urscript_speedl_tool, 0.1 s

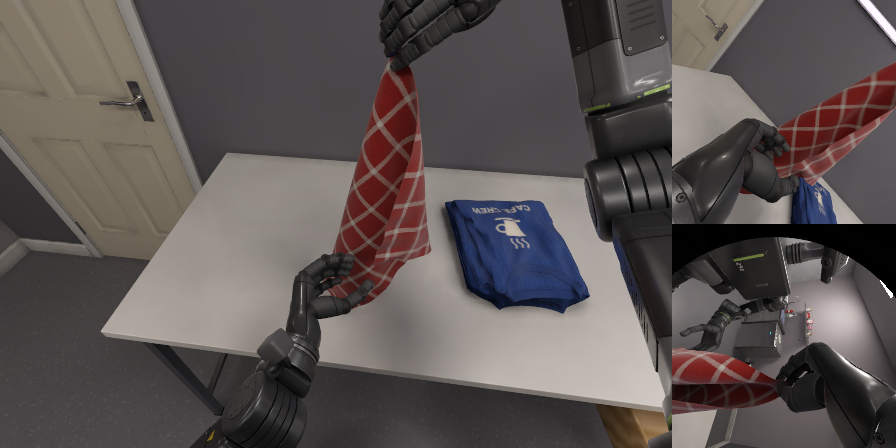R 75 111 384, -69 69 22, -45 -17 -88, 0, tips 16 48 121, 21 58 125, 4 56 124, -12 53 122, -28 55 109. L 30 394 286, 84 9 54, 54 0 -84, 36, tips 15 -21 124, 21 -72 125, 4 -72 125, -12 -73 122, -28 -75 109. Base. Head -3 45. Camera 1486, 0 70 71, 100 0 0

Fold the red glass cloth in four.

speedl(in_tool([0.000, 0.000, 0.000, 0.00, 0.00, 0.00]), a=5) # right
rq_move(255) # right
set_thumb([0.000, 0.000, 0.000]) # right
set_index([0.000, 0.000, 0.000]) # right
set_middle([0.000, 0.000, 0.000]) # right
set_ring([0.000, 0.000, 0.000]) # right
set_little([0.000, 0.000, 0.000]) # right
speedl(in_tool([0.000, 0.000, 0.000, 0.00, 0.00, 0.00]), a=5) # left
rq_move(159) # left
set_thumb([0.000, 0.000, 0.000]) # left
set_index([0.000, 0.000, 0.000]) # left
set_middle([0.000, 0.000, 0.000]) # left
set_ring([0.000, 0.000, 0.000]) # left
set_little([0.000, 0.000, 0.000]) # left
set_base([0.000, 0.000, 0.00])
set_head([0.00, 0.00])
